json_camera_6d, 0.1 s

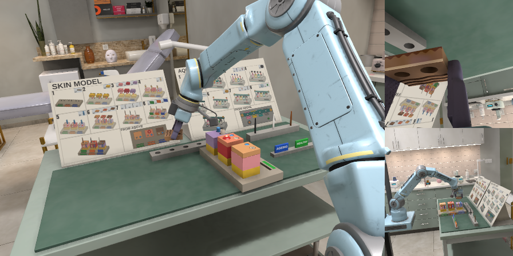R -53 19 802, -37 87 31, 2 34 -94, 55. Camera 409, -7 -94 -34
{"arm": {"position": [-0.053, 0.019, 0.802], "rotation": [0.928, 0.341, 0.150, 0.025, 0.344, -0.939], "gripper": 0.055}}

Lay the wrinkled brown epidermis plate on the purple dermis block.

{"arm": {"position": [0.003, 0.002, 0.809], "rotation": [0.912, 0.291, 0.289, 0.189, 0.327, -0.926], "gripper": 0.047}}
